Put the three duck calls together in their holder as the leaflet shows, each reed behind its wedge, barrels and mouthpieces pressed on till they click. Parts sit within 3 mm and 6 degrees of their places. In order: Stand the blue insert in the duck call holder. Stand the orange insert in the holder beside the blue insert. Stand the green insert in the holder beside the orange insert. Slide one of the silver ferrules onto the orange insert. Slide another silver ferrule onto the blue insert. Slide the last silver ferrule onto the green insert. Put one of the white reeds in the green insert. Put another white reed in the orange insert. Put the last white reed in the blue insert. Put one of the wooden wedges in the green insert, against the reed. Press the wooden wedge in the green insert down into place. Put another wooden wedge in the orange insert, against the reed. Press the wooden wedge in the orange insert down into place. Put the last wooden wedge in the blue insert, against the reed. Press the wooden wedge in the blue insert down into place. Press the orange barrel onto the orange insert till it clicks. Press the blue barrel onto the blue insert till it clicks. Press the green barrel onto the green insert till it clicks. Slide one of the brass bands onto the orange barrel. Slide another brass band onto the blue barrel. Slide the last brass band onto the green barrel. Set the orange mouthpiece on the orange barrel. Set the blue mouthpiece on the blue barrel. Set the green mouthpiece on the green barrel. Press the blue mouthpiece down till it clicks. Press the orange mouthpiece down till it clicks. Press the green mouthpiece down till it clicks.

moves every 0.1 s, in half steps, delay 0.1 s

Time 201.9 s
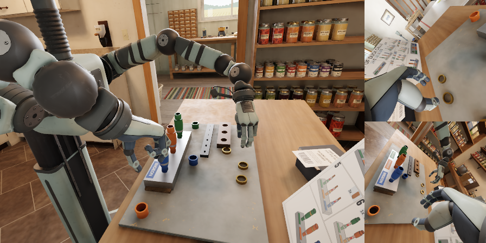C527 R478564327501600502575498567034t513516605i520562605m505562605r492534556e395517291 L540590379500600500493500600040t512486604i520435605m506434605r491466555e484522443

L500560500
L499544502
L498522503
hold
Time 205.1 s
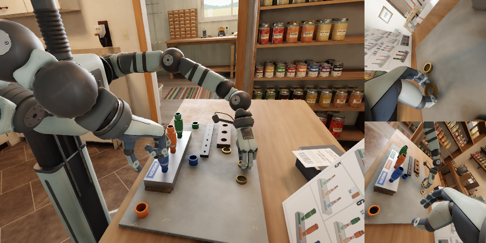C527 R478564327501600502575498567034t513516605i520562605m505562605r492534556e395517291 L541608380501600500493500600027t512481605i520442605m505442605r491466550e486536441

L486404508499500506500
L477392512499500509500
L464394513499500513500
L447404517499500513500
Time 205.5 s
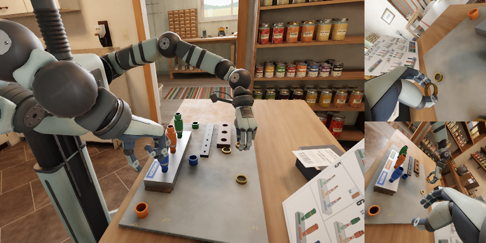C527 R478564327501600502575498567034t513516605i520562605m505562605r492534556e395517291 L538589381496600499493500600027t512481605i520442605m505442605r491465549e484522444

L433416522501500514500
L416436526500500516500
L404456531498500515500
L398476534499500513500
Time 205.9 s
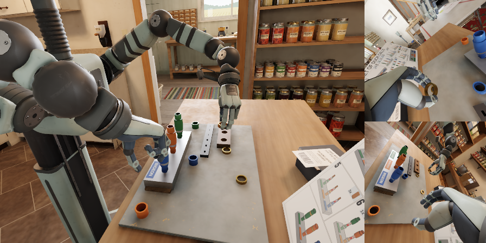C527 R478564327501600502575498567034t513516605i520562605m505562605r492534556e395517291 L525575384487599499492500600027t512481605i520442605m505442605r491465549e478504450

L395490535499500513500
L394500532499500513500e465454535
L396504533499500513500
L407506530499500509500
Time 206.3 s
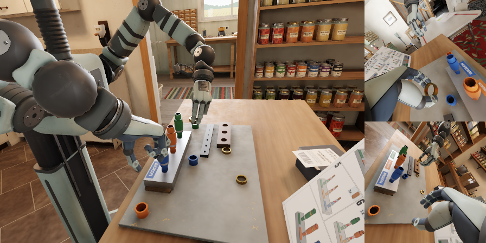C527 R478564327501600502575498567034t513516605i520562605m505562605r492534556e395517291 L501572391477597498492501600027t512481605i520442605m505442605r491465549e469491457

L421508527501500505500
L439512519501500503500
L459514513
L481510507
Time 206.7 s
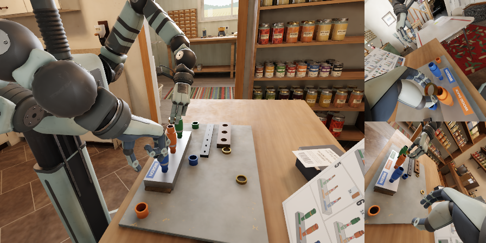C527 R478564327501600502575498567034t513516605i520562605m505562605r492534556e395517291 L486574396474596497492500600027t512481605i520442605m505442605r491465549e462484461

L495504504
hold
hold
L497504501
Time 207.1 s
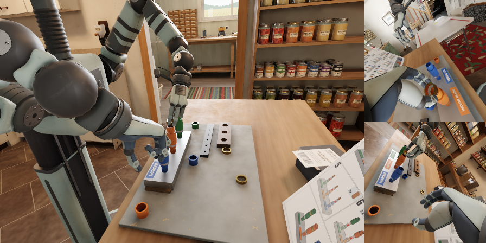C527 R478564327501600502575498567034t513516605i520562605m505562605r492534556e395517291 L485575396474596498492500600027t512481605i520442605m505442605r491465549e462484461

L498512499503502499500
L499512502
L499508502
L493504503
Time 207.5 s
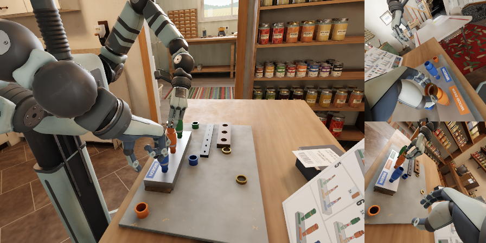C527 R478564327501600502575498567034t513516605i520562605m505562605r492534556e395517291 L485577396474597499493499600027t512481605i520442605m505442605r491465549e463485460

L491500504499498497500
L489500503501498487500
L490500501502500473500
L488502500502500466500
